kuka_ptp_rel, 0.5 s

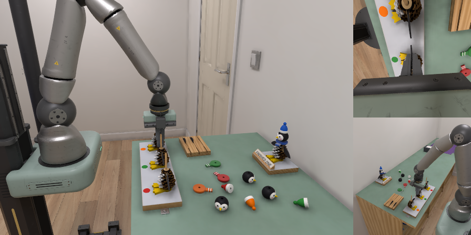R joints -18 11 -21 136 8 33 81, 375 -7 93, 0 0 -100, 100 1 0, 2. Torso joints 481. Base. Camera 303 -783 485, 16 92 -35, 99 -17 0

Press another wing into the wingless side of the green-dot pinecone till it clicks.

PTP_REL {A1 1.09, A2 2.70, A3 0.90, A4 0.51, A5 2.21, A6 -2.92, A7 -2.15}
GRIP(0.0)
